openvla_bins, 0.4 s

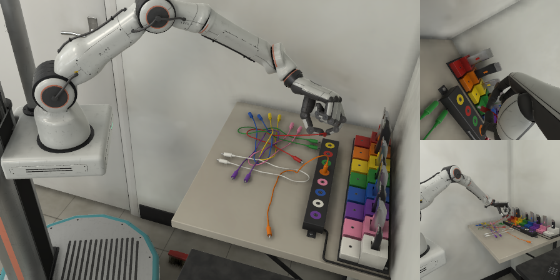R 361 -12 1377, 10 99 7, 94 -7 -34, 0, tips 24 52 155, 30 77 157, 9 64 89, -14 61 79, -31 60 72. Base. Camera 919, 2 -79 -61

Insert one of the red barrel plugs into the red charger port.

142 133 119 72 63 122 0 128 128 128 128 128 128 128 128 128 128 128 128 128 128 128 128 128 128
